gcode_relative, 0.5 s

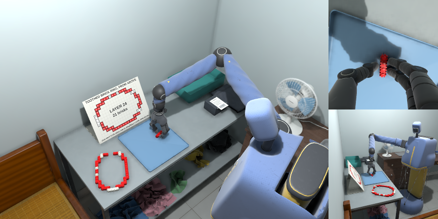R 739 -177 808, -3 -1 -100, -100 -2 3, 23, tips 0 -23 177, 15 22 178, -15 22 178. Base. Camera -61 921 2320, 41 -59 -69, -80 -60 3

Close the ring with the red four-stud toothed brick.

G91 G1 X0.0 Y0.0 Z0.0 A0.0 B0.0 C0.0 S0.9
M100 (thumb) 0.0 8.5 -1.6
M100 (index) 0.0 -6.5 -0.7
M100 (middle) 0.0 -6.2 -0.6
